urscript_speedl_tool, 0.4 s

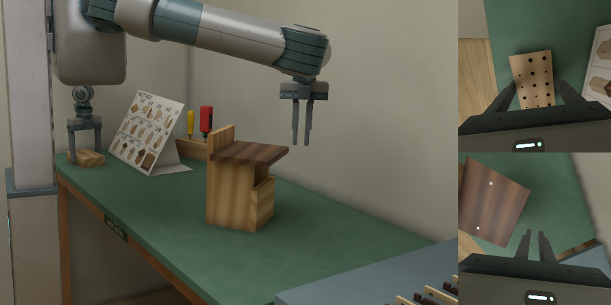R 210 336 1489, 0 100 0, 100 0 -8, 20. L -560 575 2127, 0 100 0, 75 0 66, 95. Base. Camera 599, 1 25 97, 100 -3 0

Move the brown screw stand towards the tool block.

speedl(in_tool([0.000, 0.000, 0.000, 0.00, 0.00, 0.00]), a=5) # right
rq_move(215) # right
speedl(in_tool([0.000, 0.001, -0.018, 0.00, 0.00, 0.00]), a=5) # left
rq_move(54) # left
set_base([0.000, 0.000, 0.000])
